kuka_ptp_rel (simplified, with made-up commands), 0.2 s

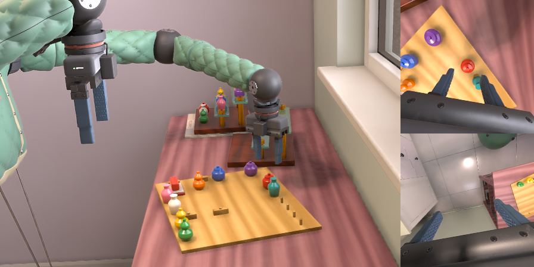R joints 145 87 -121 123 -75 108 -142, 524 -526 1180, 0 0 -100, 0 100 0, 110. L joints 82 34 -91 91 83 -85 -69, 840 112 862, 0 1 -100, 80 -60 0, 55. Torso joints 639. Base. Camera 754 -1462 1463, -6 95 -31, 100 4 -7

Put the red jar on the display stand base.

L: PTP_REL {A1 -1.07, A2 -0.20, A3 -0.16, A4 -0.36, A5 -0.91, A6 1.10, A7 0.29}
